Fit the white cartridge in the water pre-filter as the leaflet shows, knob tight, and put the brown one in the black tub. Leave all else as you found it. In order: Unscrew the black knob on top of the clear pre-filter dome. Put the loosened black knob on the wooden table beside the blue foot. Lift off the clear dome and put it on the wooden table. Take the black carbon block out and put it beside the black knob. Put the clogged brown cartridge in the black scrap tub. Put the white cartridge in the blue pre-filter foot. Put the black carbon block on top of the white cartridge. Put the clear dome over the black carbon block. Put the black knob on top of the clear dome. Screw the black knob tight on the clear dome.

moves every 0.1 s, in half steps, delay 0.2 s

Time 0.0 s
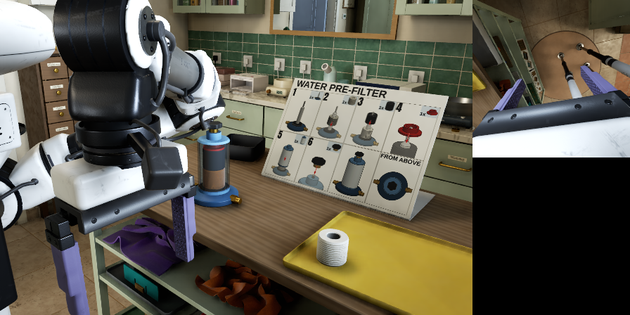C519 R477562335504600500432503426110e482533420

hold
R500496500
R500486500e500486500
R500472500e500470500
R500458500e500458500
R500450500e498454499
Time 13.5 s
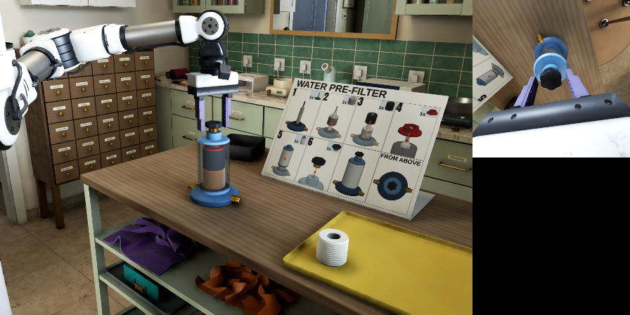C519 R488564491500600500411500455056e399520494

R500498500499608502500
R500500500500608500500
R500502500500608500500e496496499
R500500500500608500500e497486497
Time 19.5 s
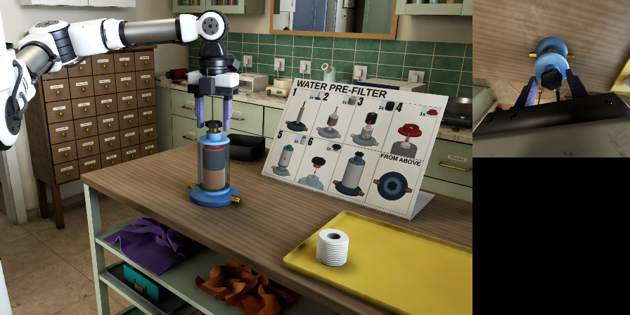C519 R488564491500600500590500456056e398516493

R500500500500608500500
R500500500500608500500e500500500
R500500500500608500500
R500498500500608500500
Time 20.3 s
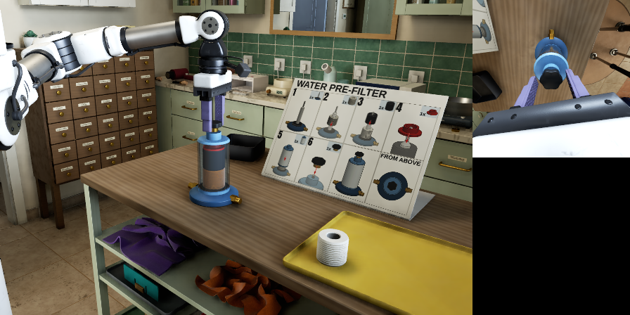C519 R488564491500600500452500412056e399522494

R500500500500610500500
R500502500500610500500e500486497
R500500500499608502500
R500498500500608500500
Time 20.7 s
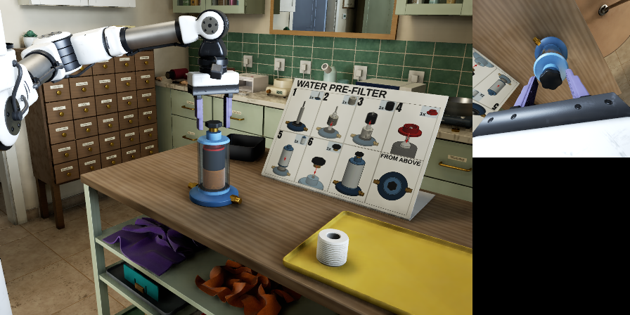C519 R488564491500600500403500474056e399522494

R500500500500608500500
R499500502500608500500e497486497
R500500500500608500500
R500500500500600500460
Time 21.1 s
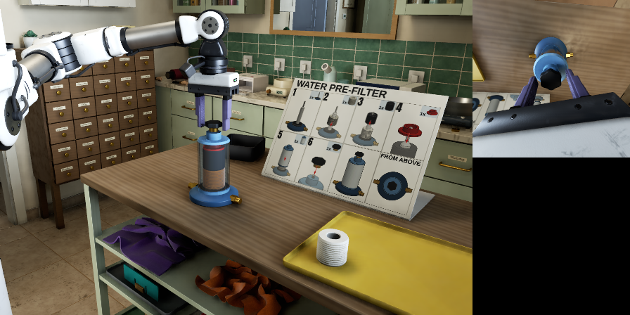C519 R488564491500600500414500552056e399522494

R500502500500564500460
R500500500500524500460
hold
R500500500500500500460
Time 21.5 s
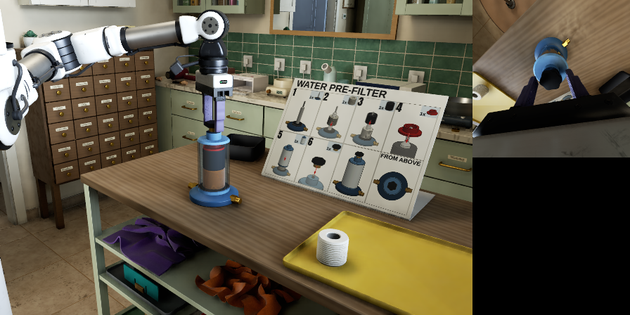C519 R488564491500600500457500590049e399522494

R500500500500500500490
R500500500500500500490
R500500500500500500490
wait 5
R500500500500456500500e498482496
R500500500500410500500
R499502502500392500500
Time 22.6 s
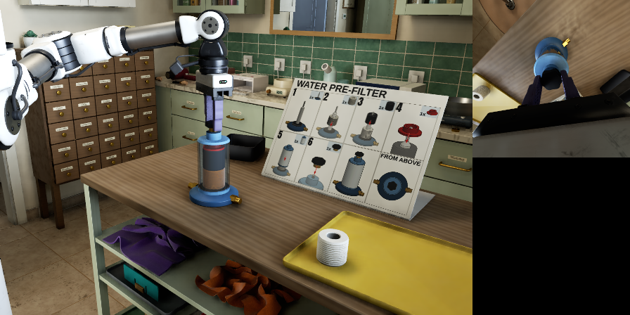C519 R488564491500600500457500591037e399522494

R499502502500392500500
R499502502500392500500
R500502500500392500500
R499502502499392502500
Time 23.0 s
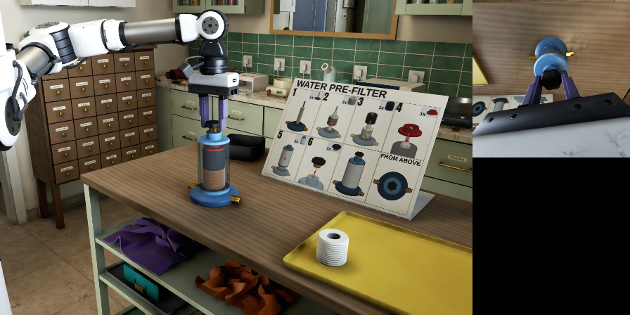C519 R488563491500600500408500540037e398516493

R499502502499392502500
R499502502500390500500
R499502502502390501500
R499502502500392503500
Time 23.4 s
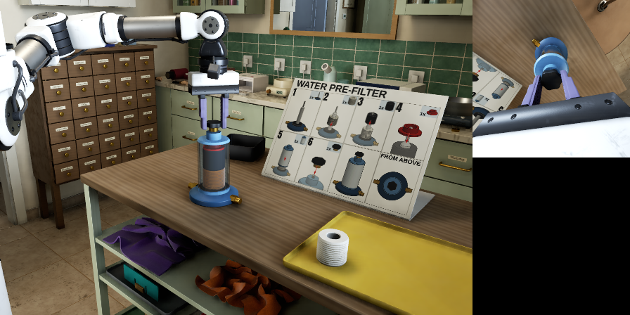C519 R488563491500600500408500462037e397511491

R499502502499392502500e500500500
R499502502500392500500
R497502500500392500500e500506503
R497502500499392502500e500508503
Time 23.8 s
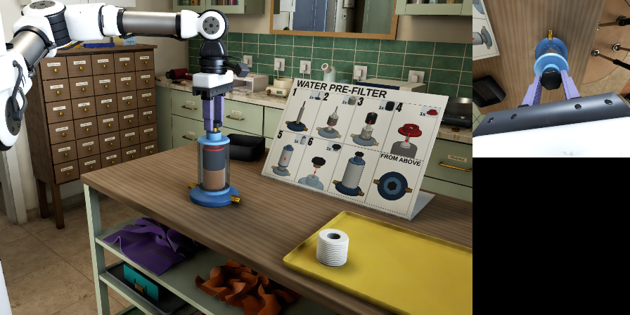C519 R488563491500600500464500407037e397507490

R497502500499390502500
R497502500499390502500e500506503
R497502500499392502500
R498502499500392500500e500500500
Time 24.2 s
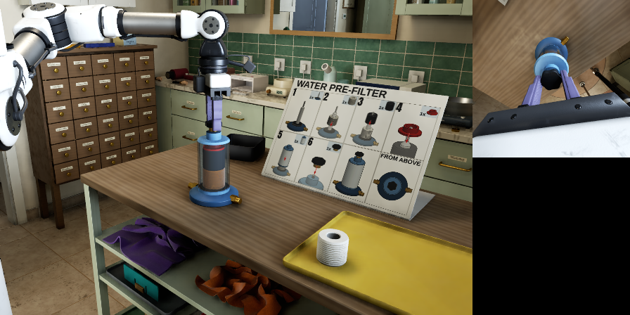C519 R488563491500600500542500409037e397506490

R498502499500392500500e500510503
R498502499500392500500
R498502499500392500500e500502500
R498502499500392500500e500508503
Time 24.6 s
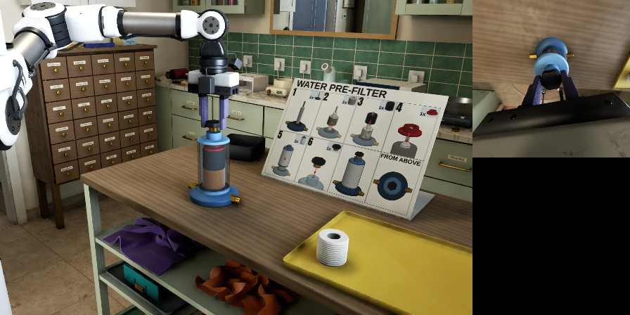C519 R488563491500600500595500468037e397508490

R500502500500392500500
R500502500500392500500e499504502
R500502500500398500519e500508503
R500502500500434500500
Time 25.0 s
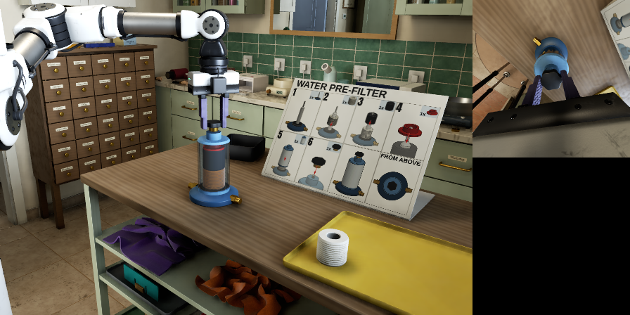C519 R488563491500600500589500546037e397506490

hold
hold
R500502500
hold
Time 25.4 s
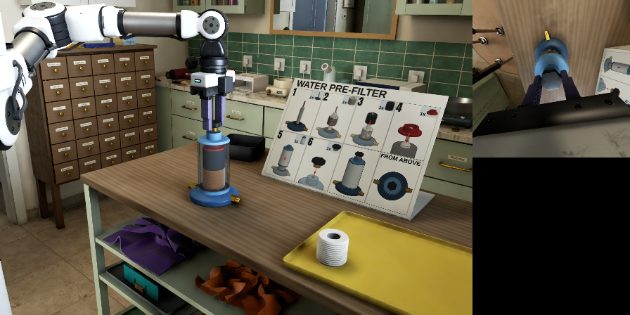C519 R488563491500600500557500582044e398507490

R500500500500500500500
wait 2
R500498500500544500500
R500498500500590500500
R500500500500608500500
